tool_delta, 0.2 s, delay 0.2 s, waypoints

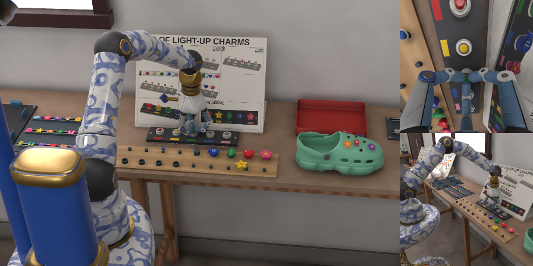R -75 1216 1726, -1 100 0, 69 1 73, 10, tips 0 -12 133, 11 7 133, -12 7 133. Base. Camera 1236, -3 58 82, 100 4 0

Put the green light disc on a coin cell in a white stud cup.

R500500502500499502490t500502498i496498497m504498497 B500501500
